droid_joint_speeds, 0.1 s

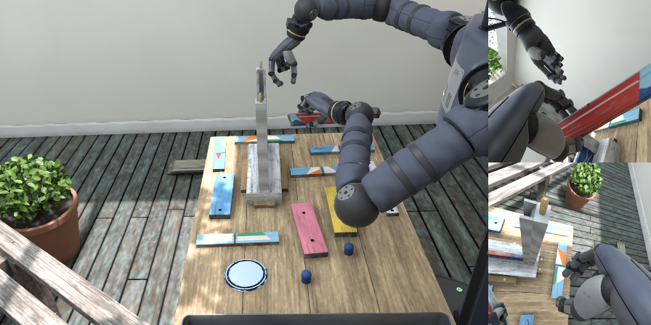R joints 96 51 -86 99 81 -80 62, 565 -215 241, -24 19 -95, 95 -15 -27, 30, tips 15 24 125, 23 69 125, 6 69 125, -10 40 66, -22 39 60. L joints 51 21 -79 119 -10 -57 50, 486 -117 168, 61 -30 -74, -45 63 -63, 32, tips 15 -21 124, 23 -68 125, 6 -68 125, -10 -42 56, -22 -41 51. Torso joints 685. Base. Camera 328 1102 779, 24 -81 -53, -97 -25 -5

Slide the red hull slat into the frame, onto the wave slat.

[-0.01, -0.23, 0.05, 0.16, 0.31, -0.21, 0.77, 0.69, 0.000, 0.000, 0.000, 0.000, 0.000, 0.000, 0.000, 0.000, 0.000, 0.000, 0.000, 0.000, 0.000, 0.000, 0.000, -0.52, 0.28, 0.26, 0.27, -1.26, -0.03, 0.50, 0.82, 0.000, 0.000, 0.000, 0.000, 0.000, 0.000, 0.000, 0.000, 0.000, 0.000, 0.000, 0.000, 0.000, 0.000, 0.000, -0.002, 0.000, 0.000, 0.00]
